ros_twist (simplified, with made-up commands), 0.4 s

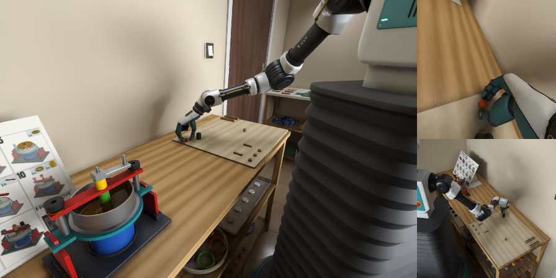R 386 -566 27, 0 0 -100, 99 -14 0, 24, tips 15 28 125, 24 68 125, 7 67 125, -10 40 66, -22 39 60. Base. Camera 552 308 425, -27 -87 -41, -96 29 2

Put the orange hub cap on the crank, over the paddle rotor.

twist: {linear: {x: 0.000, y: 0.000, z: -0.001}, angular: {x: 0.00, y: 0.00, z: 0.00}}
gripper: {position: 0.011}
thumb: {thumb_x: 0.000, thumb_y: 0.016, thumb_z: 0.000}
index: {index_x: 0.000, index_y: -0.014, index_z: 0.000}
middle: {middle_x: 0.000, middle_y: -0.018, middle_z: 0.000}
ring: {ring_x: 0.000, ring_y: 0.000, ring_z: 0.000}
little: {little_x: 0.000, little_y: 0.000, little_z: 0.000}
cmd_vel: {linear: {x: 0.000, y: 0.000}, angular: {z: 0.000}}
